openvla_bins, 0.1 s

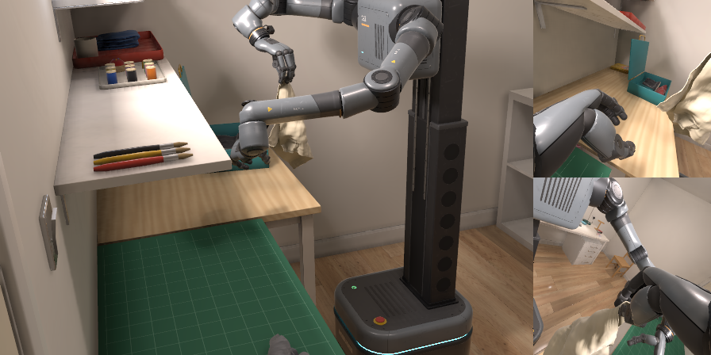R 61 -302 1818, 22 95 22, 65 2 -76, 0, tips 13 46 120, 24 52 123, 6 58 125, -13 51 121. L -26 -54 1743, 45 40 80, 82 17 -55, 40, tips 17 -18 124, 26 -75 125, 6 -75 125, -15 -75 121. Base. Camera 1581, -6 -92 -38

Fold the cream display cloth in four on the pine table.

129 128 128 129 122 126 0 128 128 128 128 128 128 128 128 128 128 128 128 128 128 128 128 129 129 109 128 128 128 128 128 128 128 128 128 128 128 128 128 128 128
